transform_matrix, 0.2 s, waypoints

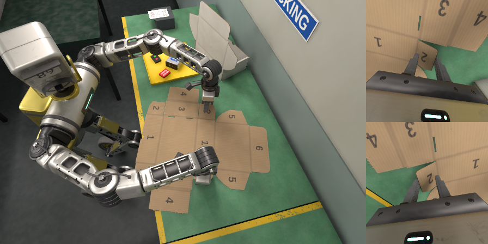R 581 -200 62, 0 8 -100, -1 100 8, 41. L 574 116 62, 0 -8 -100, -2 100 -8, 41. Base. Camera 537 -459 881, -6 50 -86, 99 12 1
right matrix: -1.000 -0.015 0.004 0.581 -0.014 0.997 0.082 -0.200 -0.006 0.082 -0.997 0.062; gripper: 0.041
left matrix: -1.000 -0.021 0.002 0.574 -0.021 0.997 -0.076 0.116 0.000 -0.076 -0.997 0.062; gripper: 0.041
base: 0.000 0.000 0.000

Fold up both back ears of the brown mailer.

right matrix: -1.000 -0.014 -0.004 0.580 -0.014 0.988 0.151 -0.176 0.002 0.151 -0.989 0.074; gripper: 0.040
left matrix: -1.000 -0.021 0.001 0.574 -0.021 0.989 -0.146 0.093 0.002 -0.146 -0.989 0.075; gripper: 0.040
